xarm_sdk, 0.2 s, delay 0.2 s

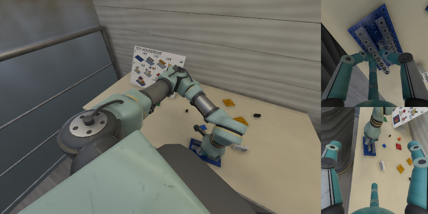R 385 -190 274, -4 83 -56, 100 3 -2, 142, tips 0 -82 147, 71 41 147, -71 41 147. L 354 45 48, 7 2 -100, 89 44 7, 9, tips 0 18 146, 6 -8 142, -5 -8 142. Base. Camera 78 56 576, 44 49 -75, 75 -67 0
right.set_servo_cartesian([385.4, -189.6, 274.3, -177.5, -55.7, 89.6])
right.set_gripper_position(850)
right.move_thumb(0.0, -81.8, 146.7)
right.move_index(70.7, 40.8, 146.7)
right.move_middle(-70.7, 40.8, 146.7)
left.set_servo_cartesian([354.1, 44.7, 48.4, 176.1, 0.7, 116.2])
left.set_gripper_position(52)
left.move_thumb(0.0, 18.0, 146.0)
left.move_index(5.8, -7.8, 141.9)
left.move_middle(-5.2, -7.8, 142.2)
base.move(0.0, 0.0, 0.0)

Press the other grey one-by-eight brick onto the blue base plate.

right.set_servo_cartesian([385.3, -188.8, 274.4, -177.5, -55.6, 89.6])
left.set_servo_cartesian([349.8, 34.7, 34.2, 176.7, -0.4, 116.4])
left.set_gripper_position(0)
left.move_thumb(0.0, -3.6, 134.2)
left.move_index(-9.5, 6.1, 128.9)
left.move_middle(10.3, 6.2, 129.1)
base.move(0.0, -0.1, 0.0)
